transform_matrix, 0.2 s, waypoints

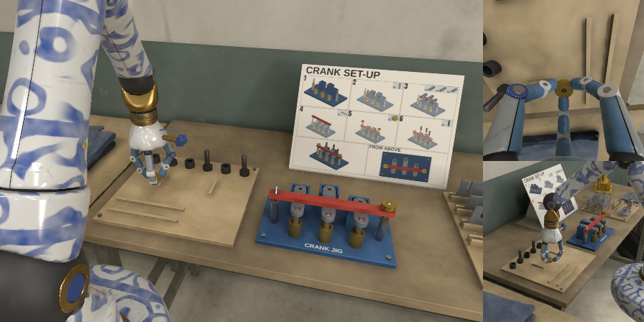R 498 103 58, 0 0 -100, -80 60 0, 24, tips 0 -20 146, 18 10 146, -17 10 146. Base. Camera -106 -269 537, 81 20 -54, 24 -97 0
matrix: -0.602 -0.799 0.000 0.498 -0.799 0.602 -0.005 0.103 0.004 -0.003 -1.000 0.058; gripper: 0.024; thumb: 0.000 -0.020 0.146; index: 0.018 0.010 0.146; middle: -0.017 0.010 0.146
base: 0.000 0.000 0.000

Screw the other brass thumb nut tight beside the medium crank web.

matrix: -0.597 -0.802 -0.009 0.496 -0.802 0.597 0.003 0.079 0.003 0.009 -1.000 0.111; gripper: 0.009; thumb: 0.000 -0.008 0.141; index: 0.002 0.001 0.138; middle: -0.002 0.001 0.138
